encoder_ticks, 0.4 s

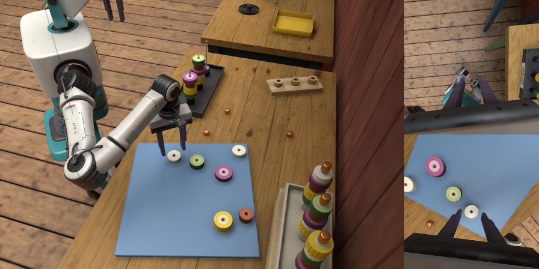R joints 121 103 -102 126 -84 109 -61, 275 -445 69, 0 0 -100, -100 7 0, 59. L joints 139 50 -93 120 -45 103 -54, 283 193 239, 1 0 -100, 79 -62 1, 40. Torso joints 379. Base. Camera 76 -1103 870, 29 62 -73, 91 -42 0
3429,3215,891,3485,1093,3288,1358,59,3635,2622,985,3418,1533,3219,1436,40,379,0,0,2048

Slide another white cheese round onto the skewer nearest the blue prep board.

3425,3215,889,3486,1089,3284,1358,59,3635,2622,985,3418,1533,3219,1436,40,379,0,0,2048
